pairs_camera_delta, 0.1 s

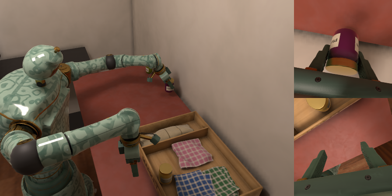R -44 241 883, 8 81 58, 9 58 -81, 74. L 141 -84 1476, 50 59 63, -30 -57 77, 56. Base. Camera 906, -1 -80 -60

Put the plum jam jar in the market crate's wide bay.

R: position x=+0 y=+0 z=+0 | L: position x=-8 y=+0 z=-31 rotation rx=+0.1 ry=+3.8 rz=+2.9 grip=-8 | base forward=+0 left=+0 turn_left=+0.0
